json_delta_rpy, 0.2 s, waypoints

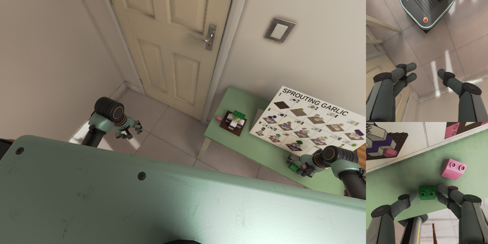R 332 -538 759, 0 0 -100, -55 -83 0, 43, tips 0 -31 145, 12 29 146, -12 29 146. L 318 308 868, 0 0 -100, -67 74 0, 42, tips 0 30 146, 12 -29 147, -12 -28 146. Base. Camera 113 11 1531, 43 8 -90, 19 -98 0

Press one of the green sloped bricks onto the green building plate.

{"right": {"position": {"x": 0.8, "y": -0.5, "z": -2.1}, "rotation": {"roll": -0.1, "pitch": -0.1, "yaw": 0.1}, "thumb": {"thumb_x": 0.0, "thumb_y": 0.4, "thumb_z": 0.0}, "index": {"index_x": 0.0, "index_y": 0.3, "index_z": 0.1}, "middle": {"middle_x": 0.0, "middle_y": 0.3, "middle_z": 0.1}}, "left": {"position": {"x": -0.2, "y": 0.0, "z": 0.0}, "rotation": {"roll": -0.1, "pitch": 0.0, "yaw": 0.0}, "thumb": {"thumb_x": 0.0, "thumb_y": -0.6, "thumb_z": 0.1}, "index": {"index_x": 0.0, "index_y": -0.5, "index_z": -0.1}, "middle": {"middle_x": 0.0, "middle_y": -0.1, "middle_z": -0.1}}, "base": {"forward": -0.1, "left": 0.1, "turn_left": 0.0}}
